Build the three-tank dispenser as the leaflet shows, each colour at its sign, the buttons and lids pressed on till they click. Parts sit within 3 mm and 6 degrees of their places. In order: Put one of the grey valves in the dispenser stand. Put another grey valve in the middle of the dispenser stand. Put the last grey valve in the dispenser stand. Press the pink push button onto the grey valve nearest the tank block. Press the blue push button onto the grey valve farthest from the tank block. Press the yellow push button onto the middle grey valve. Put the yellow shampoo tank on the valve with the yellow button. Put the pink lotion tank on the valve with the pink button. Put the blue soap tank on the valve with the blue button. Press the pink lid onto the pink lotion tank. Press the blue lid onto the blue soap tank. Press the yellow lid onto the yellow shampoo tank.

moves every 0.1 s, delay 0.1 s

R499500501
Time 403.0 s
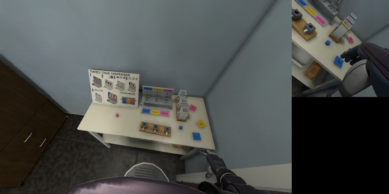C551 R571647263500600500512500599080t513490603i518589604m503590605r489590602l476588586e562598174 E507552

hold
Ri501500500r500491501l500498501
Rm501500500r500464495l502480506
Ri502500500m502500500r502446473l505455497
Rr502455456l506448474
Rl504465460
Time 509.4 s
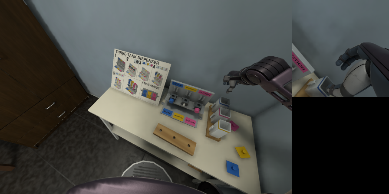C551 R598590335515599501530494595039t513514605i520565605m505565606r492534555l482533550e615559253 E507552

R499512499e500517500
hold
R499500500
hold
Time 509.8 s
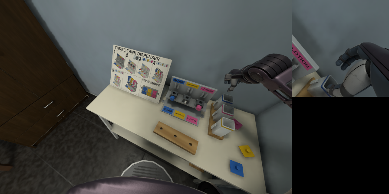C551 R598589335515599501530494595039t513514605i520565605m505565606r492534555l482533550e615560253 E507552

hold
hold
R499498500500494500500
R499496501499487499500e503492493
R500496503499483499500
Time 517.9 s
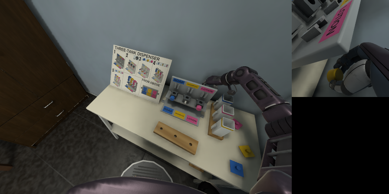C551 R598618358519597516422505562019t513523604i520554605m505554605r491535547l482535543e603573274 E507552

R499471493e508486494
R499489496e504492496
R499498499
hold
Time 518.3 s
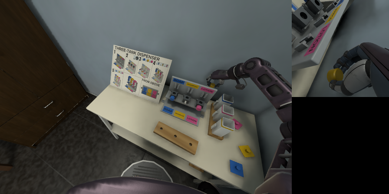C551 R598608356520597516422506563019t512523604i520554605m505554605r491535547l482535543e607567271 E507552

R498498500
R498487499501498499500
R496476497503496497500
R492468493505493492500
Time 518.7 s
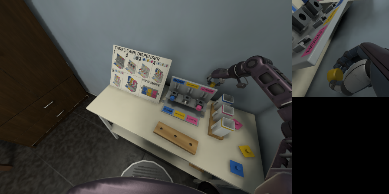C551 R598605356520597517421505561019t512523604i520554605m505554605r491535547l482535543e607566271 E507552

R488466490507490489500
R484470487509489487500
R481475486509488487500
R477480484509488487500
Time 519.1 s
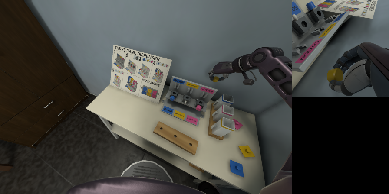C551 R593593353532590530415513551019t512523604i520554605m505554605r491535547l482535543e610562267 E507552

R476485482510488488500
R474490481510489488500
R474495480510489488500
R473501480510489488500
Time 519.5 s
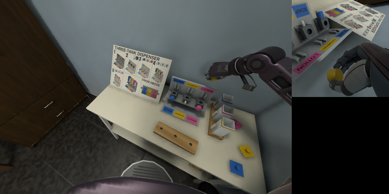C551 R584587346541578548411522539019t512523604i520554605m505554605r491535547l482535543e613560260 E507552

R473505480511490488500
R473509481511490488500
R474513481511490487500
R475517483511491487500
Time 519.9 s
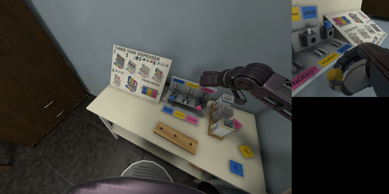C551 R573589339545561565411533530019t512523604i520554605m505554605r491535547l482535543e615561255 E507552

R476521483511491487500t501516496i498491497r500501500
R477524485512491487500
R479526486512492487500
R481528488512493487500
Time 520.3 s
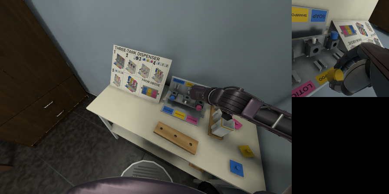C551 R564597333545540580414545526019t512522604i519554605m505554605r491536547l482535543e615566252 E507552

R484529490512493486500
R487530492513493486500
R489530493513493486500e493523496
R491531495513494485500e492523497
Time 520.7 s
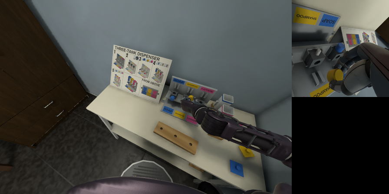C551 R558608329542518589422556526019t512522604i519554605m505554605r491536547l482535543e613575251 E507552

R492530497512494485500
R495527499512495485500
R498525501512495486500
R499523503509496489500
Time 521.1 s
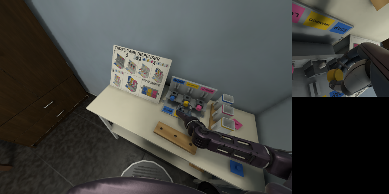C551 R556620328536493593432567531019t512522604i519554605m505554605r491536547l482535543e609585250 E507552

R500521505505498493500
R501512504502499497500
R500505502
hold
